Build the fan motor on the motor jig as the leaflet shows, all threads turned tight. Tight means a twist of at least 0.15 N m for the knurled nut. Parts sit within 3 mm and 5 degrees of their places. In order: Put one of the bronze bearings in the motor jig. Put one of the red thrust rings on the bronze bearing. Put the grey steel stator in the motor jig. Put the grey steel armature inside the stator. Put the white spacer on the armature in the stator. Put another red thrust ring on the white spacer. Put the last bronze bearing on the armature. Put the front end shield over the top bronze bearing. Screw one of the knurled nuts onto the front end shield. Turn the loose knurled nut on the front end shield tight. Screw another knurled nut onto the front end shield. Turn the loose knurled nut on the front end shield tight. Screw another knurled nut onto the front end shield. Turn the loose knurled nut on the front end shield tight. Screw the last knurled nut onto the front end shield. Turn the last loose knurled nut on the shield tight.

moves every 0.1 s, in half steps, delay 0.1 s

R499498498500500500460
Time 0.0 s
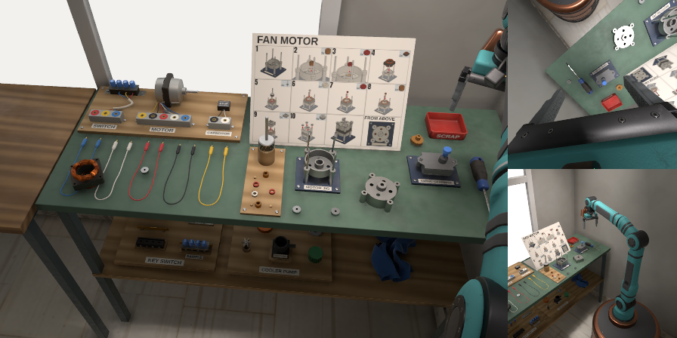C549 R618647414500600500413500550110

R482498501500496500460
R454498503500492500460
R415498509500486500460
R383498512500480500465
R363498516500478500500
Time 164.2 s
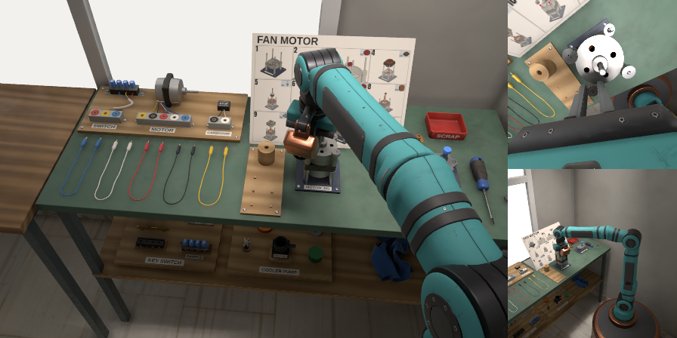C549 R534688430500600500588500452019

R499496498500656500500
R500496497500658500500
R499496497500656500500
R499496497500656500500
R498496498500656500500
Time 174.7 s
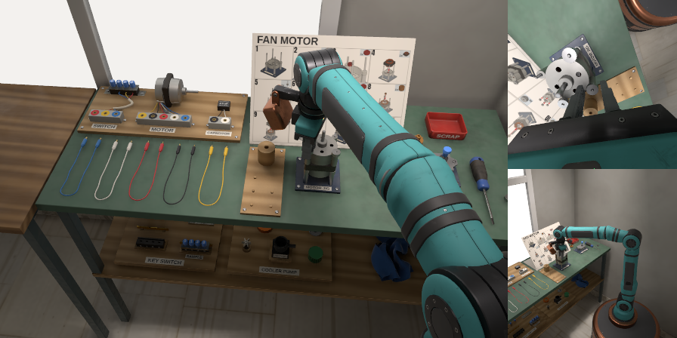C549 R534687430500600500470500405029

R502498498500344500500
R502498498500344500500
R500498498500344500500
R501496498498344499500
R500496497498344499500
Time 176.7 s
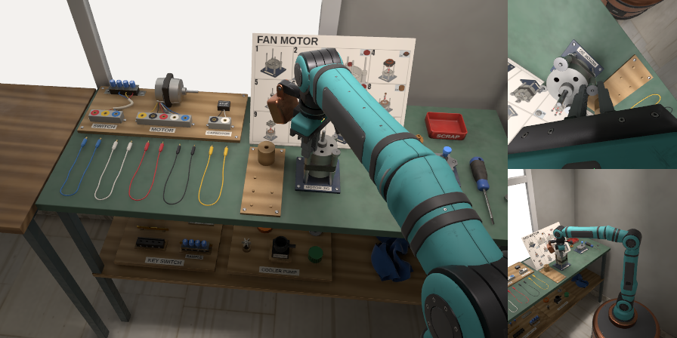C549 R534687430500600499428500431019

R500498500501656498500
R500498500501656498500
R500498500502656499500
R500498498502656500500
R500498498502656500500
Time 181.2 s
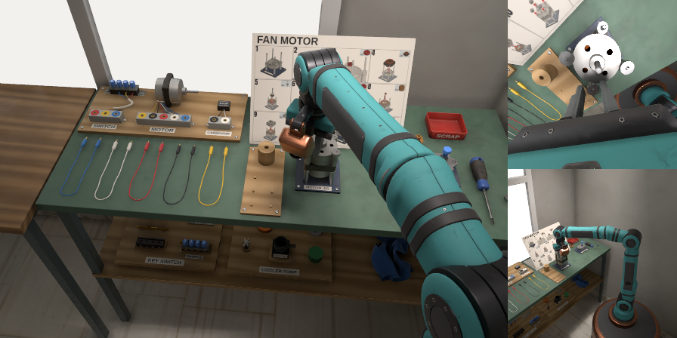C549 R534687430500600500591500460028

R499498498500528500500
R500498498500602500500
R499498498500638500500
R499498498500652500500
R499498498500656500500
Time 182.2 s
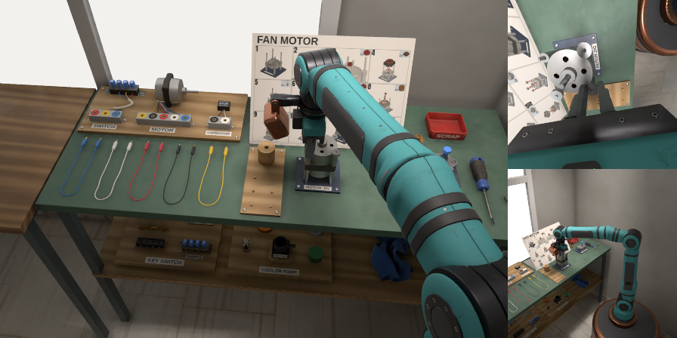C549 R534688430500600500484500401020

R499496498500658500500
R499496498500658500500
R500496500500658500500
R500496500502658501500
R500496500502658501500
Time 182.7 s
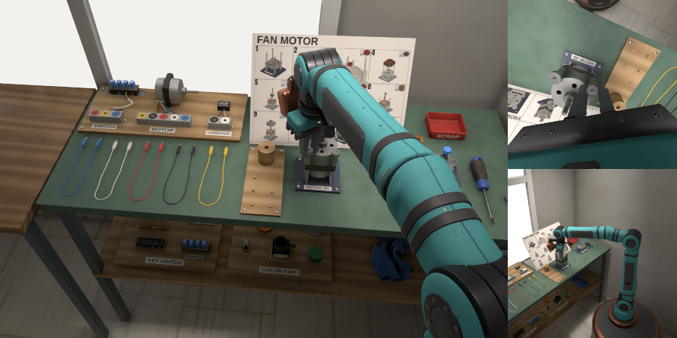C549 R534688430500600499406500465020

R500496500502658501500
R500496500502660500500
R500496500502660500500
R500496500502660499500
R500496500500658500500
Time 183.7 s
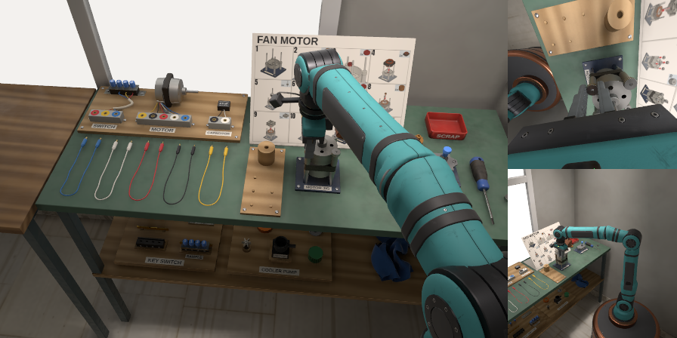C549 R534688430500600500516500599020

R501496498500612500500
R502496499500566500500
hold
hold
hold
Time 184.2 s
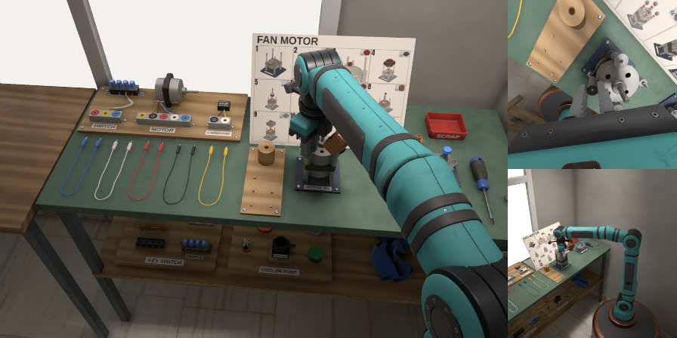C549 R534688430500600500569500573020

hold
R501496499500454500510
R501496499500408500500
R500496497500368500500
R501498497500352500500
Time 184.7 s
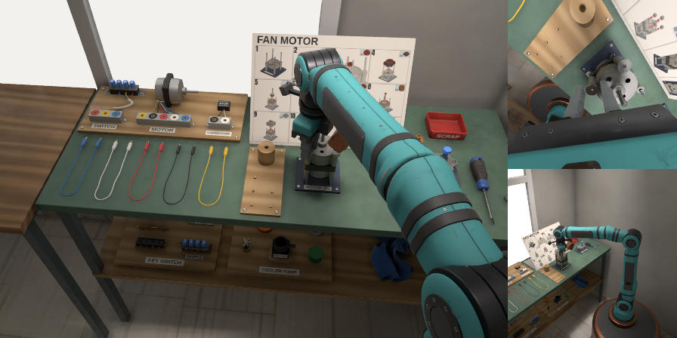C549 R534687431500600500548500588030

R498498496500346500500
R500498498500344500500
R500496498500344500500
R500496498502344500500
R502496496502344501500
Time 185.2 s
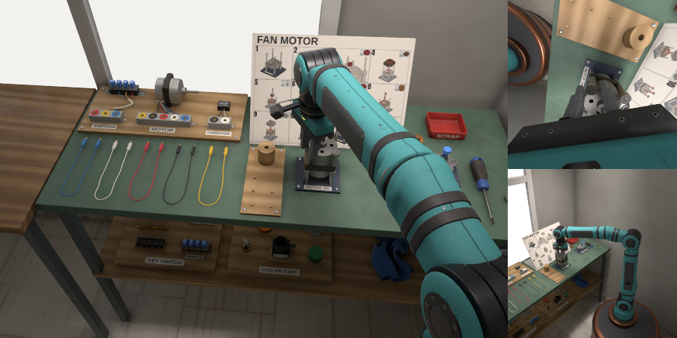C549 R534687431500600499450501586030

R501498496502344501500
R502498496501344499500
R501498497502344499500
R501498497500344500500
R500496498500344500500
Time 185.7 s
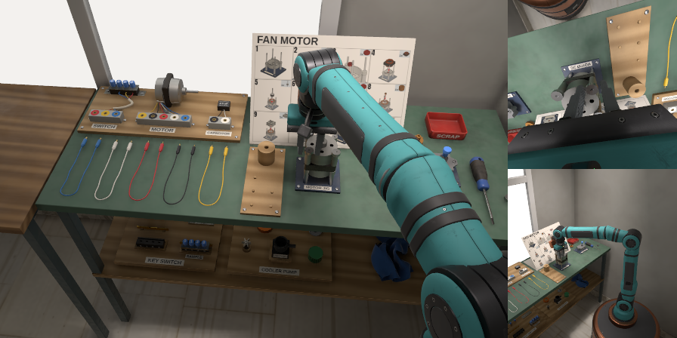C549 R534688430500600500400500499030

R500496498500344500500
R501496498499344502500
R501498498499344502500
R501498499500344500500
R500498497500344500500
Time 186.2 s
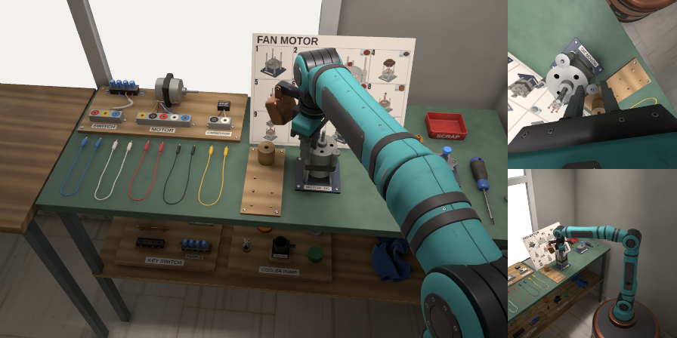C549 R534687430500600500450500413030

R501496497500344500500
R501496496500344500500
R502498498500344500500
R500498498500344500500
R501498498500344500500
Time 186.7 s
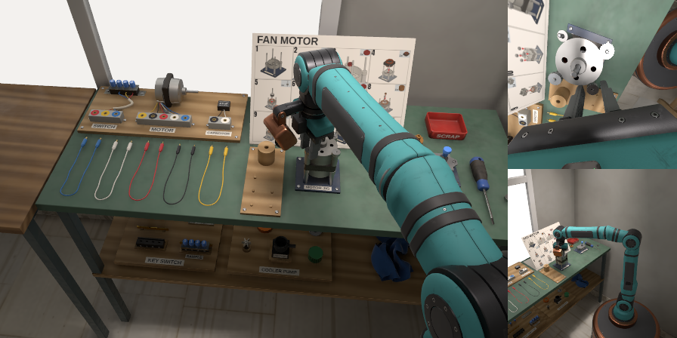C549 R534687430500600500550500414030

R500498497500344500500
R500496497500360500470
R501496497500434500500
R501496497500520500500
R500498498500592500500
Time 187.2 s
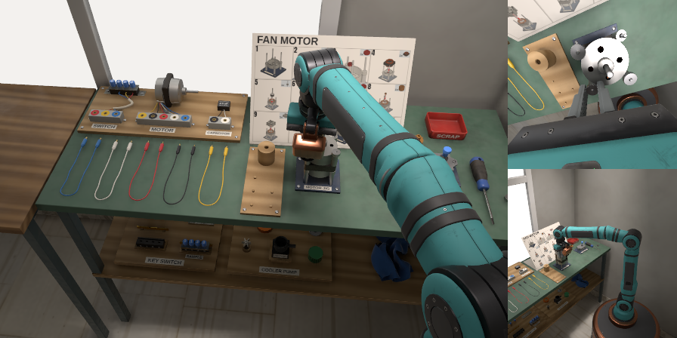C549 R534687430500600500598500480019

R500498498500628500500
R499498498500640500500
R499498498500644500500
R499496499500644500500
R500496497500644500500
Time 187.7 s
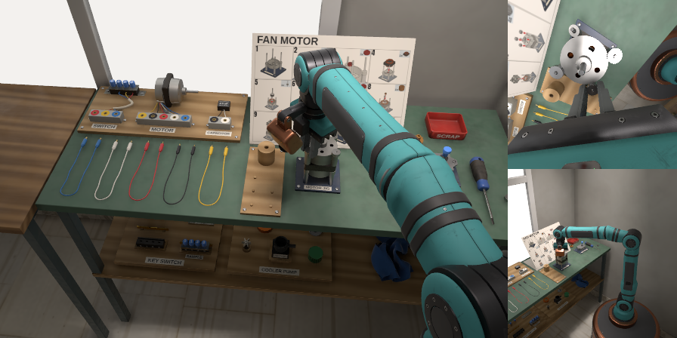C549 R534687430500600500551500414019

R499496497500644500500
R499496498502644500500
R498496498502644500500
R500496500502644502500
R500496500503644501500
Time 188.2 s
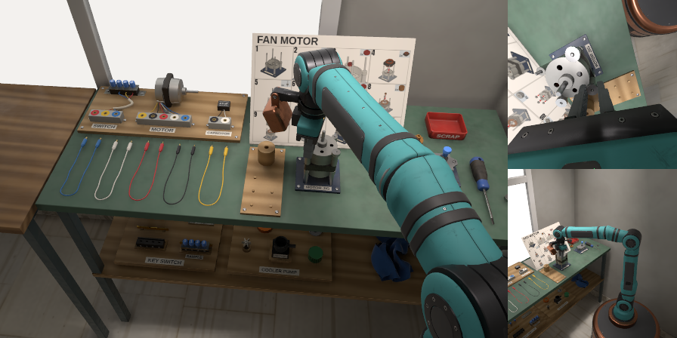C549 R534688430500600500458500409019

R500496500501644502500
R502496499500644500500
R501496498500644500500
R501496498500644500500
R501496498500644500500
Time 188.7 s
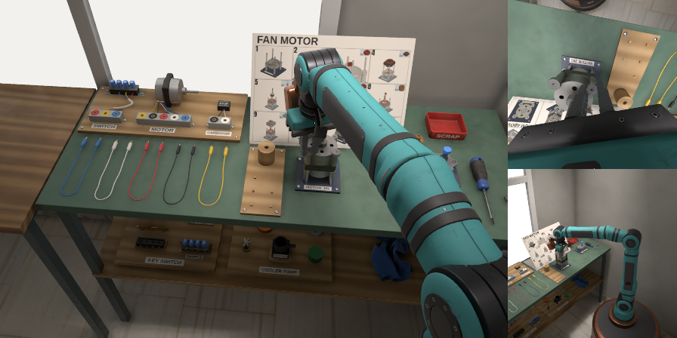C549 R534688430500600500402500482018

R500496498500644500500
R500496498500644500500
R499496498500644500500
R499496498500644500500
R499496498500644500500
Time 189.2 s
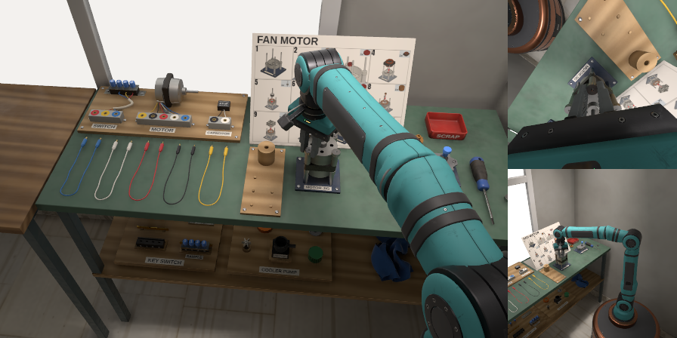C549 R534688430500600500430500571018

R500496497500638500500
R499496497500602500500
R501496498500562500500
hold
hold
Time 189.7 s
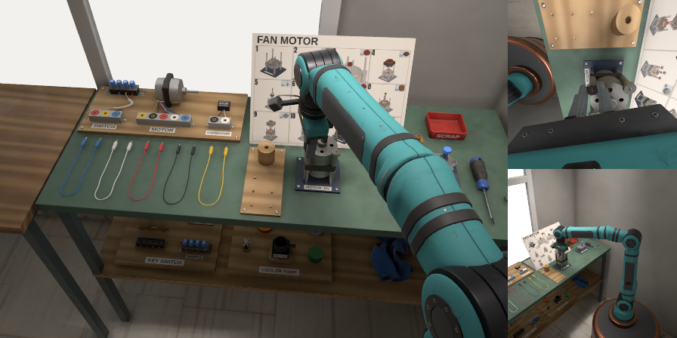C549 R534688430500600500493500600019

hold
hold
R500496498500502500511
hold
hold
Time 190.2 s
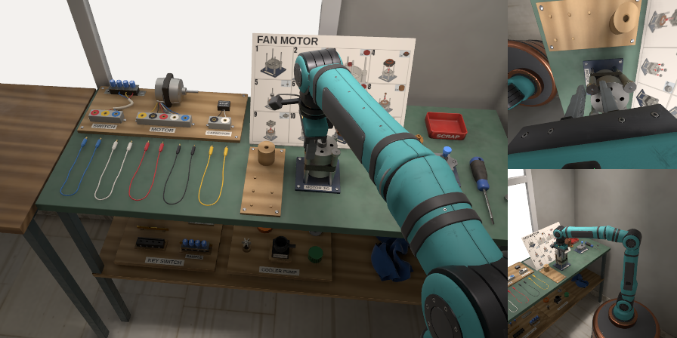C549 R534687430500600500495500600030

R500498498
R500494498
R502474498500498500500
R506448496500494500500
R524416495500484500500
R547396490500474500500
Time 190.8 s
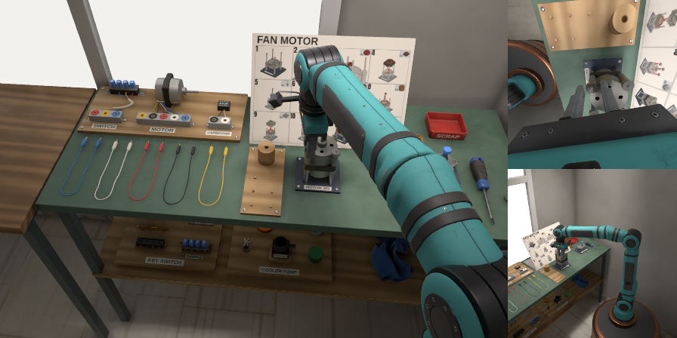C549 R534685430500600500495500600030

R581396488500464500500
R608408484500460500500
R631430480500458500500
R644450478500458500500
R651470478501460498500
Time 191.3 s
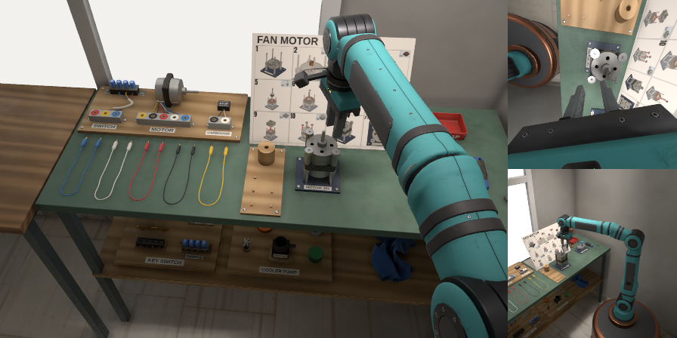C549 R549667429500600500473500596030

R654482476501460498500
R656492477501460498500
R656500478501458498500
R655510476501458498500
R654518477501458498500
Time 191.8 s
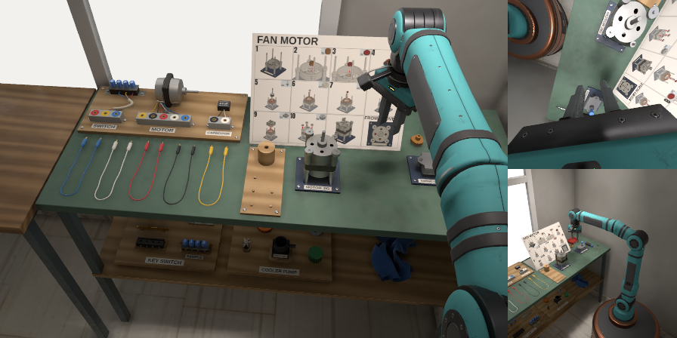C549 R578663425500600500448500586030

R654524477501458498500
R654530478501458498500
R653536479500458500500
R650542478500458500500
R648550478500460497500
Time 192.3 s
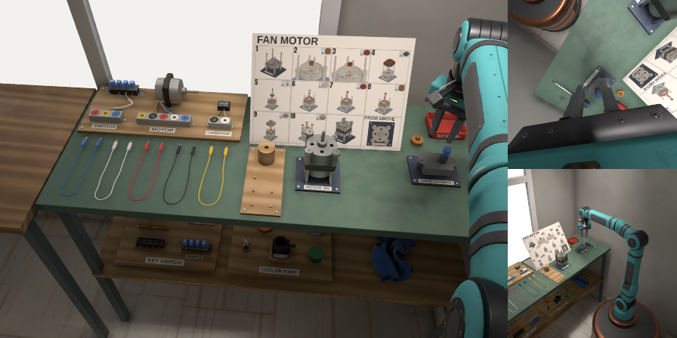C549 R608668421499600500426499568030

R646556479500460497500
R642562478500460497500
R640570481499458498500
R634580481499458498500
R625590482501458497500
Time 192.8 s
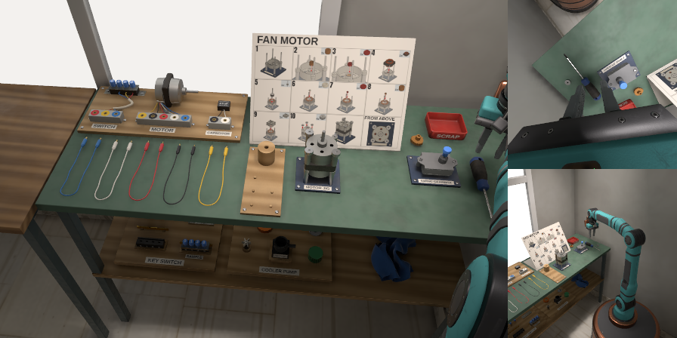C549 R633677418499600500412499547030

R613604484501458497500
R596612484502460499500
R570610489500464500500
R545598491500470500500
R522568496500480498500
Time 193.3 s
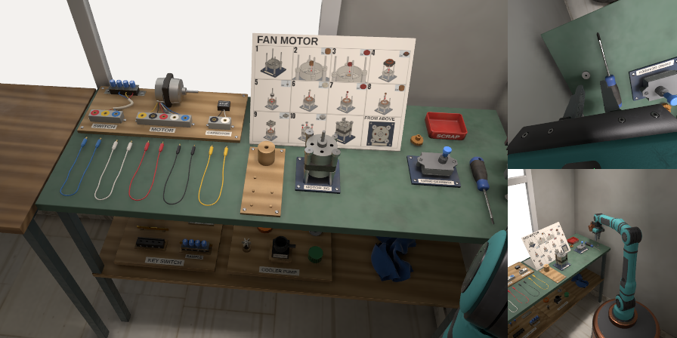C549 R657698414499600500402499519030

hold
hold
hold
hold
hold
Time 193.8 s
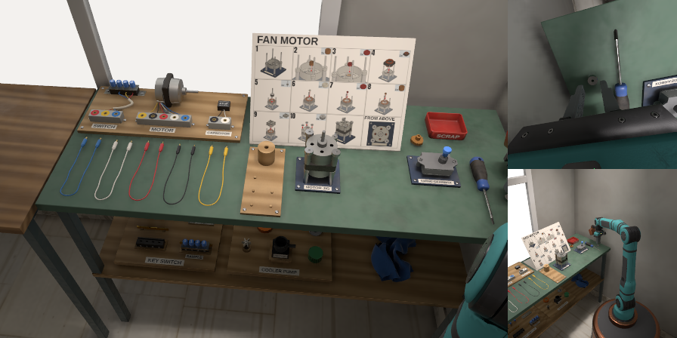C549 R660707414500600500401500510030

hold
R498514498
R498532498
R498546498
R500548498
R500534498
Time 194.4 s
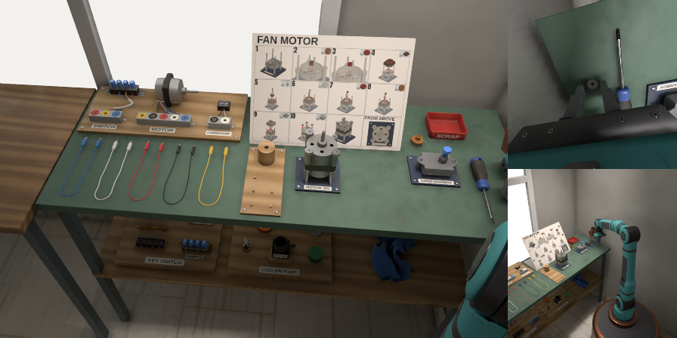C549 R660712414500600500401500510030

R500520498
hold
hold
R498498500
R498498500500500500470
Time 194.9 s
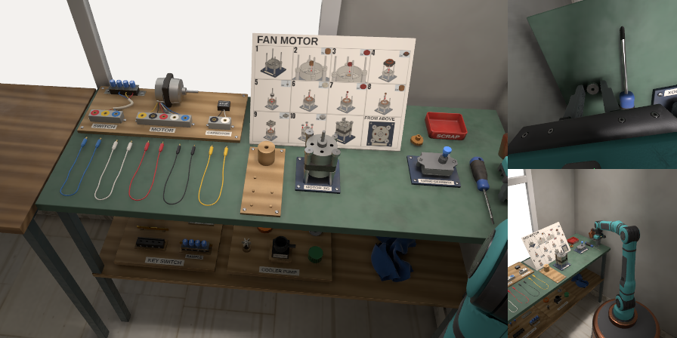C549 R660716414500600500401500510030

hold
hold
hold
R498486498
R498466498
R492440501500494500500
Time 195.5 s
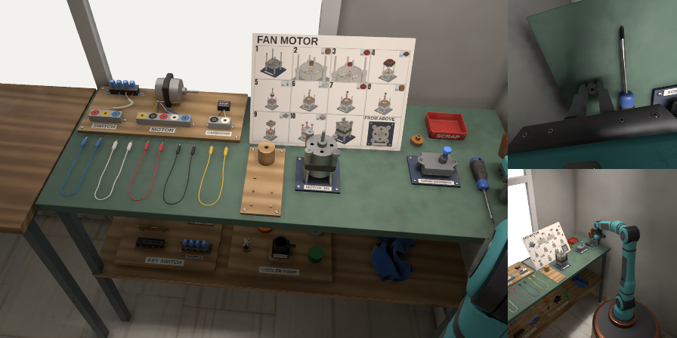C549 R660715414500600500401500510019

R478422504500484500500
R457414510500472500500
R431416517500460500500
R409424523500454500500
R396432528500450500500
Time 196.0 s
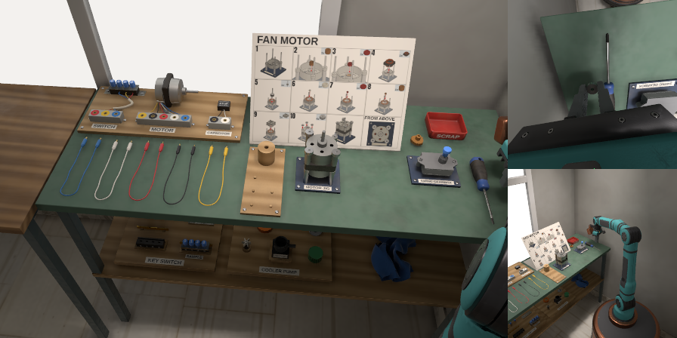C549 R653701416500600500400500495019

R389440531500450500500
R386446529500448502500
R383450529502448502500
R382454532501448502500
R379456532502450501500
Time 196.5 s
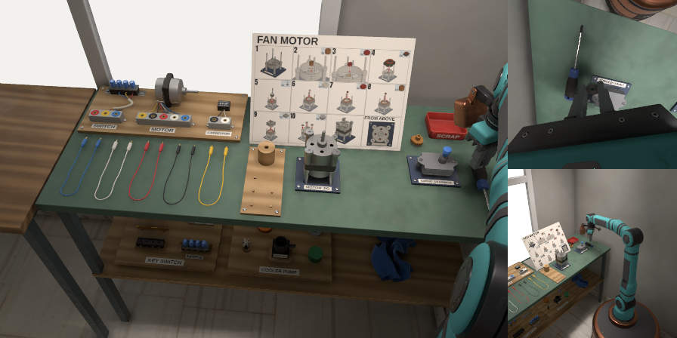C549 R632690422500600500408500462019

R379458533500450500500
R378462532500450500500
R378464532499448502500
R379468533500448503500
R378468533500448503500
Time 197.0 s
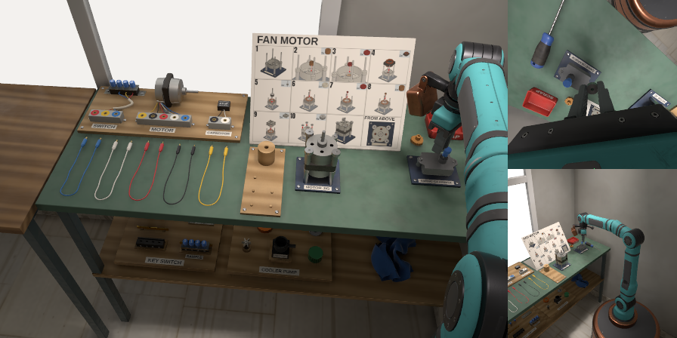C549 R609683428501600500426500433019

R379472532501450501500
R376474532500450500500
R376476532500450500500
R375478533499448503500
R376482532499448503500
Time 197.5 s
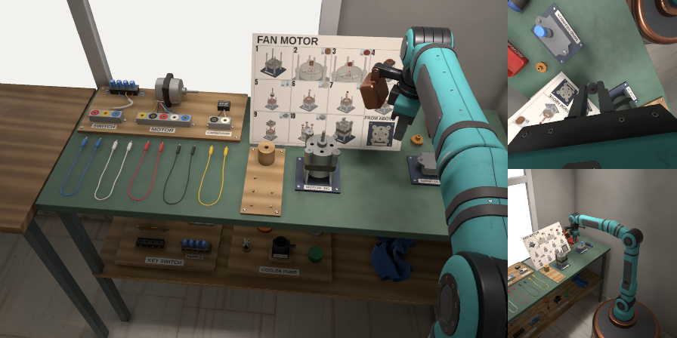C549 R585678435501600500453500412019

R376488533501448502500
R377494532501450502500
R378504531501450502500
R391516527500454502500
R414530521500460500500
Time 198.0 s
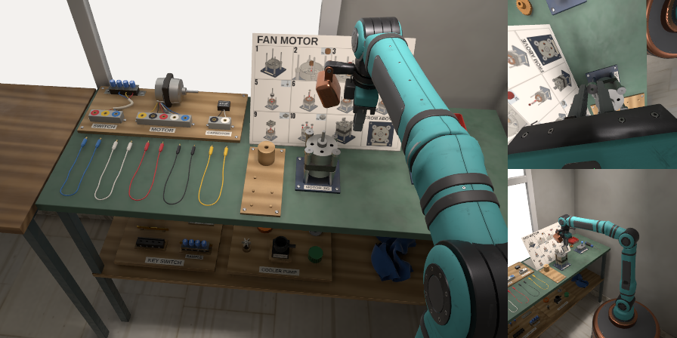C549 R561677442500600500486500401019

R445532512500470500500
R470524506
hold
hold
hold
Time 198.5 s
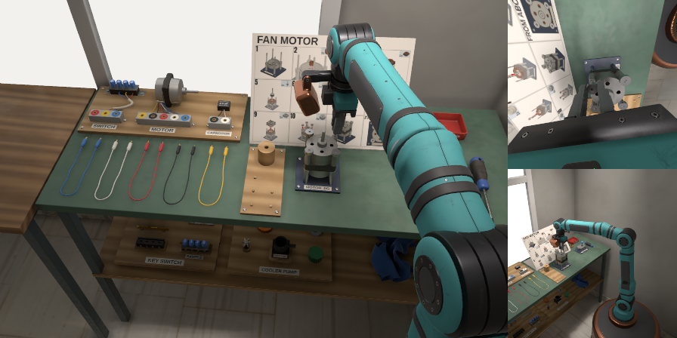C549 R552682444500600500502500400019

hold
R502502498
R502508498500506500500
R502512498500518500500
R500514498500530500500
R500512498502538500500
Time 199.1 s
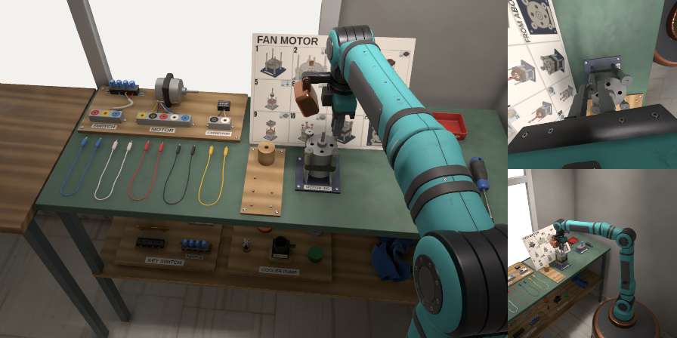C549 R552683445500600499498499400019

R500512496502542500500
R500512498502544500500
R502512498500550502500
R502508498500576502500
R501502498500606500500
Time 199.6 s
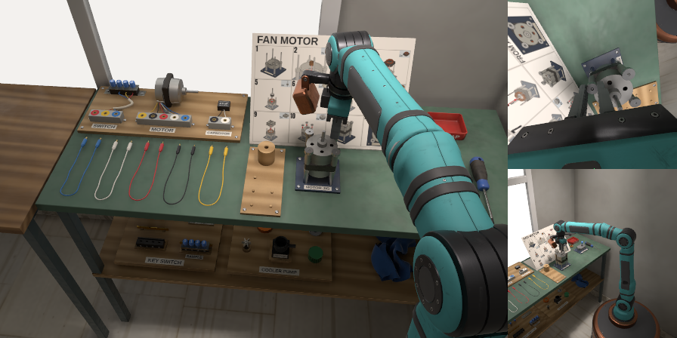C549 R552686445500600500472500404019

R501502497500632500500
R501502497500646500500
R500502497500650500500
R501502498500652500500
R501502498500652500500
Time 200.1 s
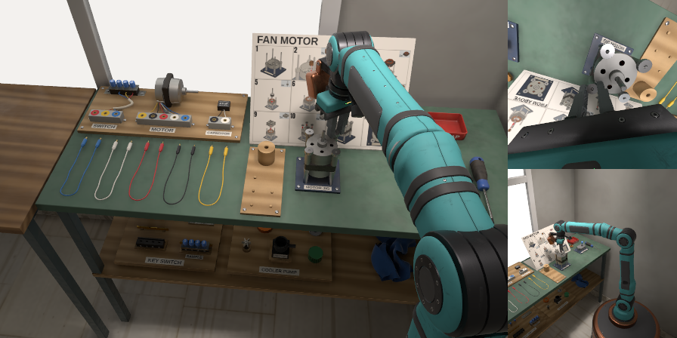C549 R552686445500600500407500464018

R501502498500652500500
R500502498500652500500
R500502498500652500500
R499502498500652500500
R501502497500652500500
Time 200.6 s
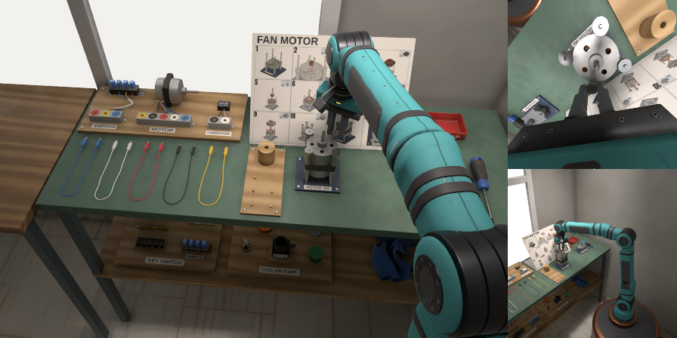C549 R552686445500600500421500561018

R500502497500652500500
R500502497500652500500
R499502497500652500500
R498502498500652500500
R500502498500652502500
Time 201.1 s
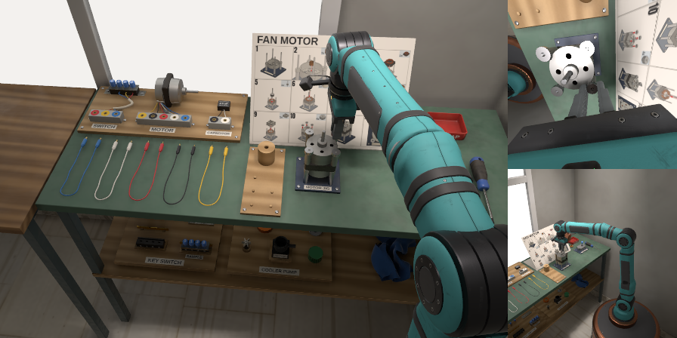C549 R552686444501600500510500600018

R500502498500650502500
R499502498501650502500
R499502498500644500500
R499502499500608500500
hold
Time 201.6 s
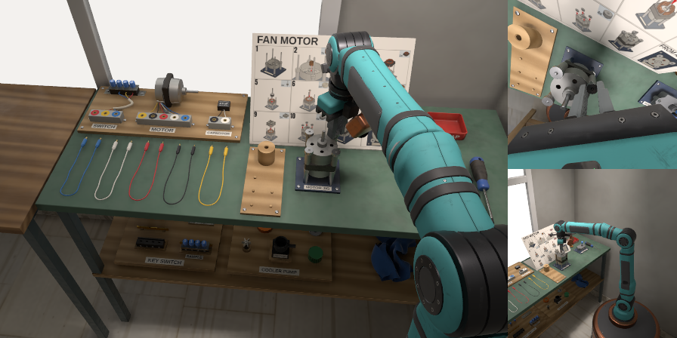C549 R552686444500600500589500546018

hold
hold
hold
hold
R501504498500500500511
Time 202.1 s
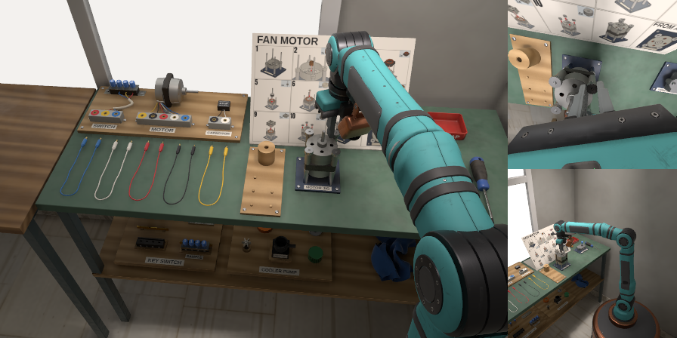C549 R552686444500600500596500529018

R501506498500492500500
R501504498500454500500
R501498496502410501500
R501496496502374501500
R501498498502356501500
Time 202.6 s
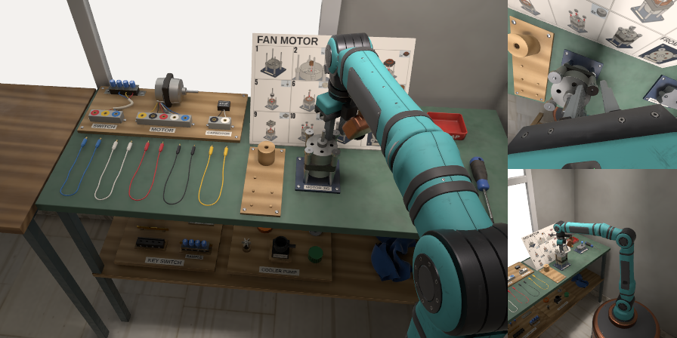C549 R552687444500600500585500553029

R501498498500348500500
R500498497500346500500
R501498497500346500500
R501496497500346500500
R502496498502346500500
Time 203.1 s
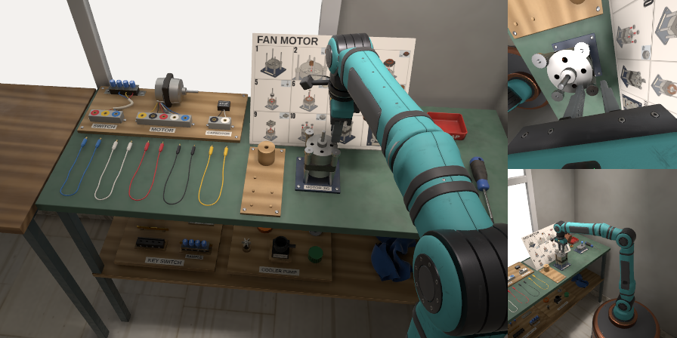C549 R552688444500600500500500600029

R500496498502346500500
R501498496502346501500
R500498496500346500500
R500498497500346500500
R500496497500346500500
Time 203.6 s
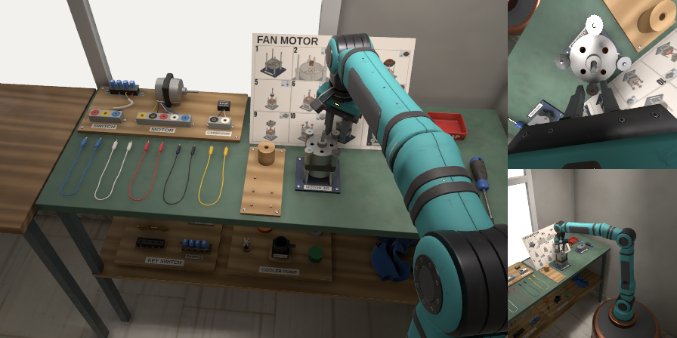C549 R552688444500600500414500551029

R501496497501346502500
R501496498500346502500
R502498498500346500500
R500498498500346500500
R501498498500346500500
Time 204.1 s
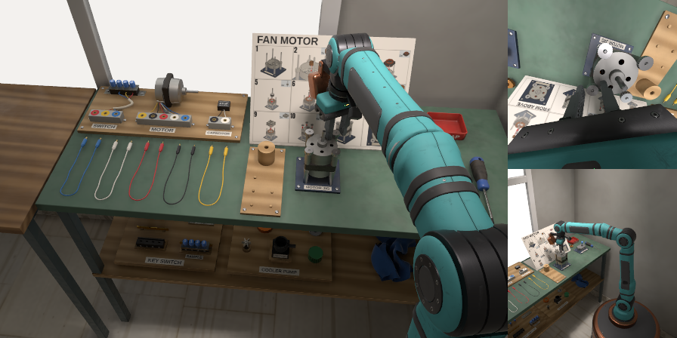C549 R552687444500600500412500453029

R499498497502346501500
R500496497501346501500
R501496497500346500500
R501496497500346500500
R502498498500346500500
